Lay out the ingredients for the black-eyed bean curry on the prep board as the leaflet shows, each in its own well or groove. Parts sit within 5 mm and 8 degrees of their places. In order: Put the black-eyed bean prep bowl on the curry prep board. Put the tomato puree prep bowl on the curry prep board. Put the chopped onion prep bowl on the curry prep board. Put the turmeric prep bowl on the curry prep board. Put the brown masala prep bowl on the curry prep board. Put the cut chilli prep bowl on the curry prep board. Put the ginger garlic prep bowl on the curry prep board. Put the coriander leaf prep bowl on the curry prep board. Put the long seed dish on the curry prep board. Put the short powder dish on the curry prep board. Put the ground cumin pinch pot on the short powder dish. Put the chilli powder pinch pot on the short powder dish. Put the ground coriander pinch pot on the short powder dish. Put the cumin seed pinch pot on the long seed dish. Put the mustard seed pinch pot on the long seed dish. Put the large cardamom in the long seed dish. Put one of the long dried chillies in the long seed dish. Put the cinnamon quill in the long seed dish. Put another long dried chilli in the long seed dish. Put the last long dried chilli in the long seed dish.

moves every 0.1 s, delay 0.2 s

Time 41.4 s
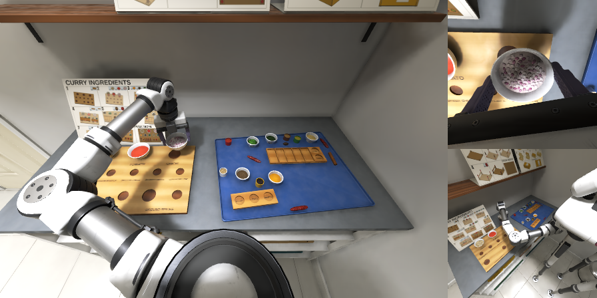C548 R451620371501600499597500526088e419575288 E500548

hold
hold
hold
R502509500
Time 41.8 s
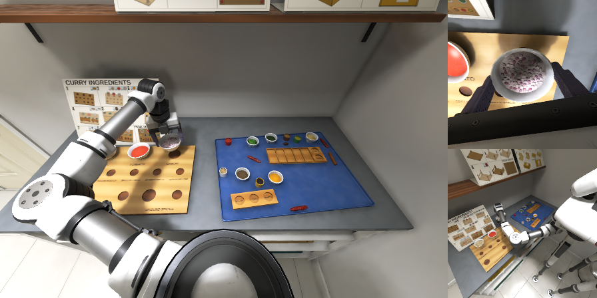C548 R445621371501600499596500527088e418576286 E500548

R502519499
R501526499
R500526499
R501521499
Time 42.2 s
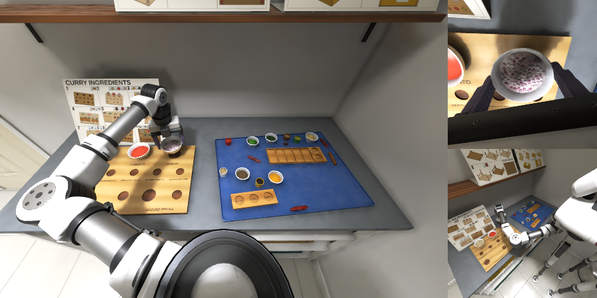C548 R446626371500600499596500527088e418577285 E500548

R501513500
R500506500500501500500
hold
hold
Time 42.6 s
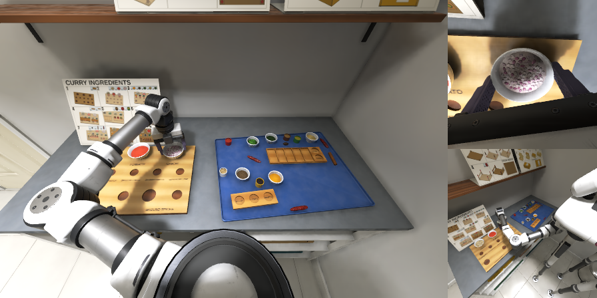C548 R446633370501600499596500527088e418582285 E500548

R500501500500500500515
hold
hold
hold
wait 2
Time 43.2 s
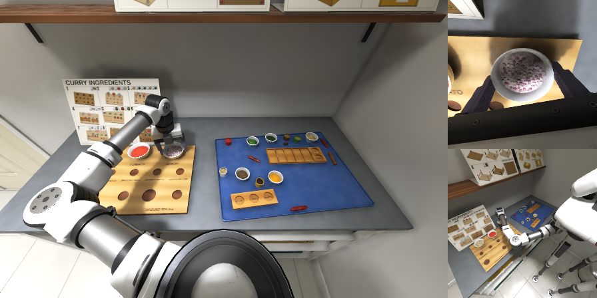C548 R446633370500600500596500527095e418582285 E500548

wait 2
R502490500500500500468
R506480498500499500500
R521476494500497500500
R537479489500496500500
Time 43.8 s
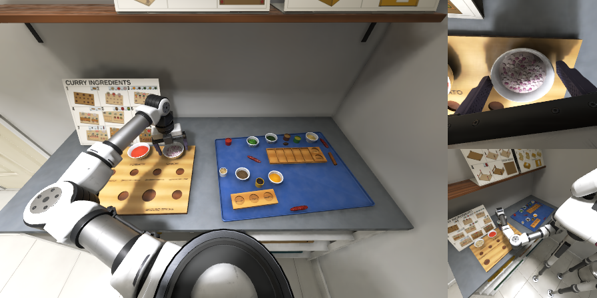C548 R446632370500600499596500527103e418581285 E500548

R549487486500495500500
R554495483500494500500
R556500483500493500500e507503514
R556500483500494500500
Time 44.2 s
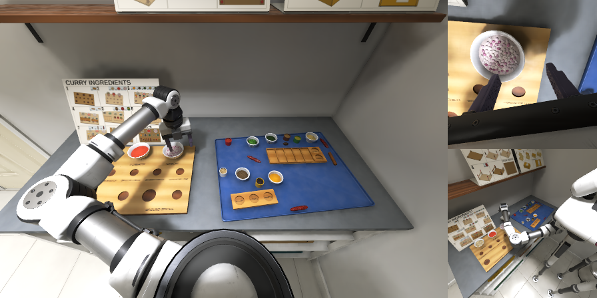C548 R459624366500600500595500532071e418577286 E500548

R556500483500494499500
R556500483499494499500
R556500483499494500500
R556500483500494500500
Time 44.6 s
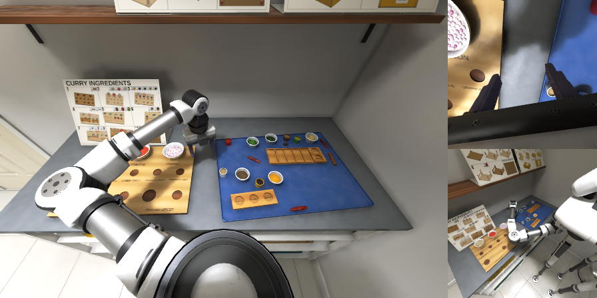C548 R482625359500600500591500541071e421578293 E500548

R556501482500493500500
R556501482500493499500
R557502483500494499500
R556503483500494500500e532502534
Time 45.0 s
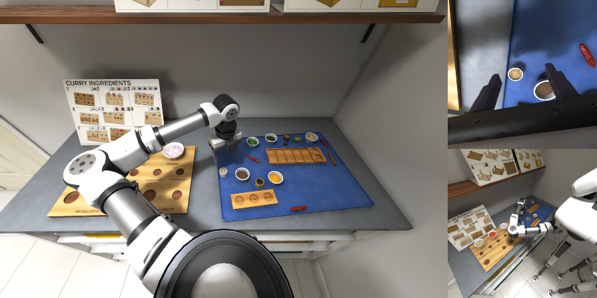C548 R506625351500600500587500549071e429577304 E500548

R556504483500494500500
R556504483500494500500
R554504483500494500500
R550505484500494499500
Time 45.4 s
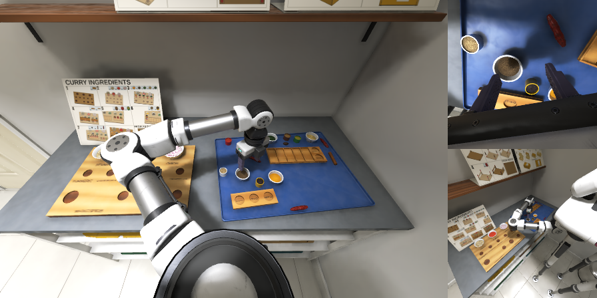C548 R529625344500600500582500557071e442575318 E500548

R539504488500495499500
R526503492
R513501496500499500500
hold
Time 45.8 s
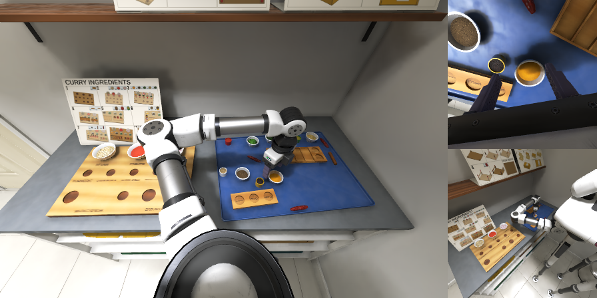C548 R549627337500600500577500563071e459575329 E500548

R500500500
hold
R500501500
R500506500501500499500
